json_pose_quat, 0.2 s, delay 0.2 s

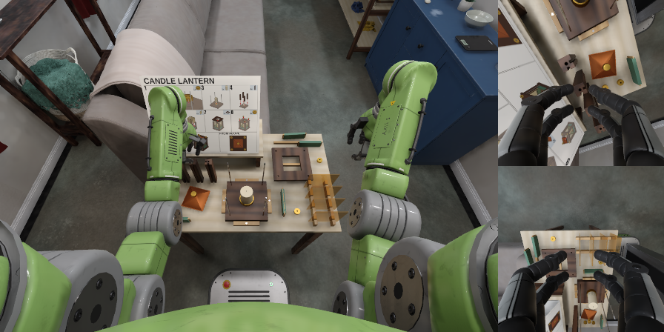R 495 -347 1106, 0 0 -100, -100 -1 0, 40, tips 19 -28 147, 18 28 147, -18 28 147, -18 -28 147. L 533 211 1012, 0 0 -100, -89 46 0, 22, tips 18 19 147, 18 -19 147, -18 -19 147, -18 19 147. Base. Camera 101 -1 1678, 50 0 -87, 0 -100 0
{"right": {"position": [0.495, -0.347, 1.106], "rotation": [0.001, 0.711, -0.703, -0.001], "gripper": 0.040, "thumb": [0.019, -0.028, 0.147], "index": [0.018, 0.028, 0.147], "middle": [-0.018, 0.028, 0.147], "ring": [-0.018, -0.028, 0.147]}, "left": {"position": [0.533, 0.211, 1.012], "rotation": [0.001, 0.519, -0.855, -0.001], "gripper": 0.022, "thumb": [0.018, 0.019, 0.147], "index": [0.018, -0.019, 0.147], "middle": [-0.018, -0.019, 0.147], "ring": [-0.018, 0.019, 0.147]}, "base": [0.000, 0.000, 0.000]}

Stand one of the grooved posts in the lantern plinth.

{"left": {"position": [0.533, 0.207, 0.968], "rotation": [-0.001, 0.500, -0.866, -0.001]}}
